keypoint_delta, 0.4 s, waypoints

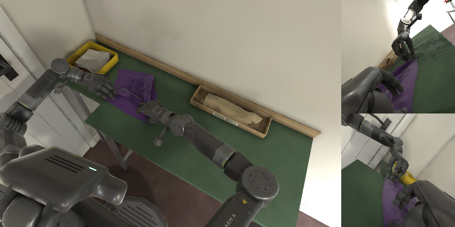R -87 749 446, -38 87 32, -67 -50 55, 30, tips 16 24 124, 23 70 125, 6 70 125, -10 40 66, -21 39 60. L -258 751 546, 46 88 -9, -87 47 18, 29, tips 15 -25 124, 23 -69 126, 6 -69 125, -10 -41 66, -21 -40 59. Base. Camera 775, 3 85 52, 100 -4 0

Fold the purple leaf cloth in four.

R493487509528511475511516486t501492501i500500500m500500500r500500499l500500500 L515498499464511505484515493t502509501i500500500m500500500r500500500l500500500 B500500500
